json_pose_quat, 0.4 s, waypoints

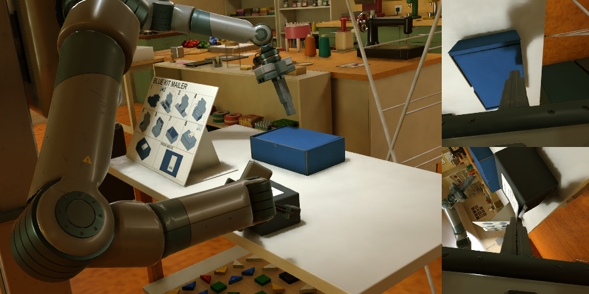R 304 -244 102, 45 84 -31, -62 4 -79, 0. L 757 118 138, 11 -33 -94, 99 7 10, 0. Base. Camera -245 -1100 516, 49 82 -29, 84 -54 -10
{"right": {"position": [0.304, -0.244, 0.102], "rotation": [0.587, -0.692, 0.419, 0.032], "gripper": 0.000}, "left": {"position": [0.757, 0.118, 0.138], "rotation": [0.159, 0.678, 0.713, -0.082], "gripper": 0.000}, "base": [0.000, 0.000, 0.000]}

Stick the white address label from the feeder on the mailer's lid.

{"right": {"position": [0.322, -0.243, 0.172], "rotation": [0.588, -0.692, 0.418, 0.030]}, "left": {"position": [0.758, 0.117, 0.138]}}
